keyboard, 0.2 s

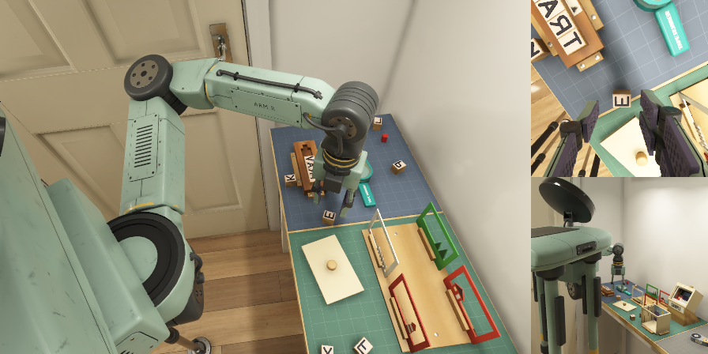R 104 558 344, 0 100 1, 93 0 -38, 46. Camera 635, -5 80 59, 100 6 0

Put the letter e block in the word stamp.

> f7 s4 e1
